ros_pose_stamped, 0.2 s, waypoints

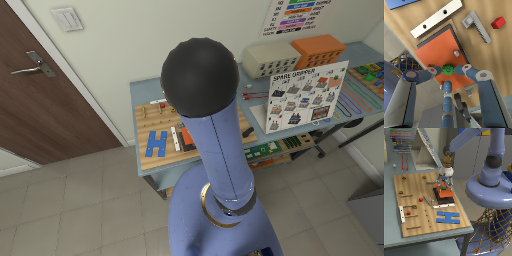R 380 1 112, 1 0 -100, 50 -87 1, 31, tips 0 -23 146, 20 11 146, -20 12 146. Base. Head -15 57. Camera 7 132 728, 52 -14 -84, -27 -96 0
pose: {position: {x: 0.3804, y: 0.0007, z: 0.1118}, orientation: {x: 0.966, y: 0.260, z: 0.006, w: 0.002}}
gripper: {position: 0.0305}
thumb: {thumb_x: 0.0000, thumb_y: -0.0227, thumb_z: 0.1459}
index: {index_x: 0.0205, index_y: 0.0115, index_z: 0.1460}
middle: {middle_x: -0.0203, middle_y: 0.0119, middle_z: 0.1459}
base: {forward: 0.0000, left: 0.0000, turn_left: 0.000}
head: {pan: -0.269, tilt: 0.999}

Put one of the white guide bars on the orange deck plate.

pose: {position: {x: 0.3890, y: 0.0033, z: 0.1278}, orientation: {x: 0.962, y: 0.274, z: 0.000, w: 0.004}}
gripper: {position: 0.0308}
thumb: {thumb_x: 0.0000, thumb_y: -0.0231, thumb_z: 0.1468}
index: {index_x: 0.0204, index_y: 0.0113, index_z: 0.1461}
middle: {middle_x: -0.0202, middle_y: 0.0119, middle_z: 0.1460}
base: {forward: 0.0001, left: 0.0000, turn_left: 0.000}
